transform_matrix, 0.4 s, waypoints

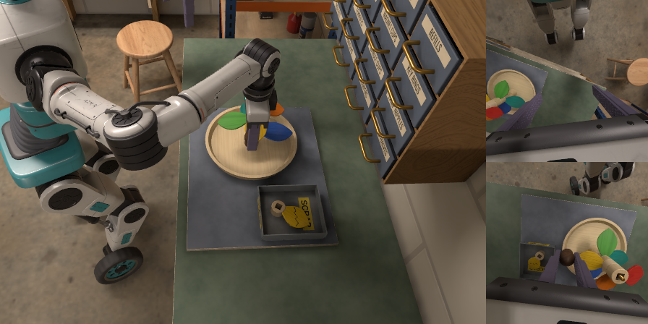R 415 -459 995, -1 0 -100, 49 87 0, 34. L 440 -28 1102, 0 0 -100, 0 100 0, 128. Camera 37 -935 1762, 34 46 -82, 84 -54 5
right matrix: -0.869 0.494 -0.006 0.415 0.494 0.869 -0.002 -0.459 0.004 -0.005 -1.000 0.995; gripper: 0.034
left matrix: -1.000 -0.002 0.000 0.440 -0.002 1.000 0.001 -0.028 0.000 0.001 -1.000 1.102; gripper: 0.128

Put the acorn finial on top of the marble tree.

right matrix: -0.969 0.247 -0.005 0.464 0.247 0.969 -0.002 -0.397 0.004 -0.003 -1.000 1.049; gripper: 0.024
left matrix: -1.000 -0.001 0.000 0.440 -0.001 1.000 -0.001 -0.028 0.000 -0.001 -1.000 1.103
